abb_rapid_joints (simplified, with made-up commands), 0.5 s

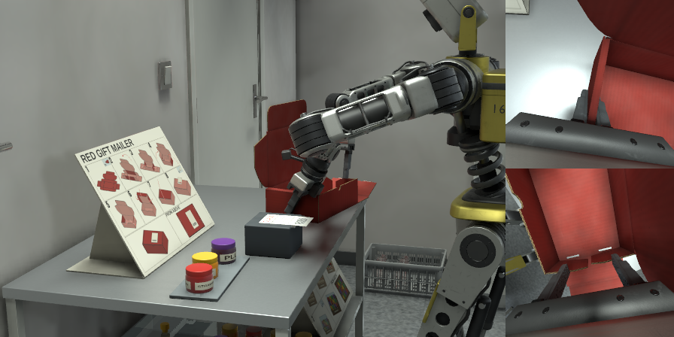R joints 85 40 -100 98 88 -70 -28, 454 -140 904, 2 14 -99, 100 -7 1, 78. L joints 69 35 -99 108 35 -70 83, 470 107 848, 51 -3 -86, -6 -100 0, 9. Torso joints 445. Base. Camera -383 1810 1355, 49 -85 -20, -87 -49 -2
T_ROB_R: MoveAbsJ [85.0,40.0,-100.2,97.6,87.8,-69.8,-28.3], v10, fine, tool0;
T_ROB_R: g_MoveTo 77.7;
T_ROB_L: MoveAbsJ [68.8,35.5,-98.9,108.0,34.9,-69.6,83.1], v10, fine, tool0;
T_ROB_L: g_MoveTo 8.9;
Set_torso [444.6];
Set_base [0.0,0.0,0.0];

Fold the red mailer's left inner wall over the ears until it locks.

T_ROB_R: MoveAbsJ [84.5,39.7,-100.6,97.1,87.9,-69.6,-28.6], v20, fine, tool0;
T_ROB_R: g_MoveTo 77.6;
T_ROB_L: MoveAbsJ [67.4,34.5,-99.9,105.4,34.3,-68.2,83.1], v30, fine, tool0;
T_ROB_L: g_MoveTo 31.9;
Set_torso [442.8];
Set_base [-0.1,0.0,0.0];
